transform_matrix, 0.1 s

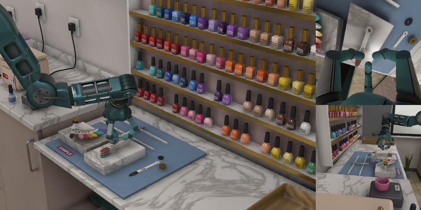R 404 -190 898, 1 -1 -100, -31 -95 1, 21, tips 0 -19 136, 17 10 137, -16 9 137. Base. Camera -672 -1148 1709, 73 53 -43, 59 -81 -1
matrix: 0.951 -0.308 0.011 0.404 -0.308 -0.951 -0.009 -0.190 0.013 0.005 -1.000 0.898; gripper: 0.021; thumb: 0.000 -0.019 0.136; index: 0.017 0.010 0.137; middle: -0.016 0.009 0.137
base: 0.000 0.000 0.000

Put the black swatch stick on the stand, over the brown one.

matrix: 0.825 -0.558 0.082 0.408 -0.555 -0.829 -0.062 -0.218 0.103 0.005 -0.995 0.907
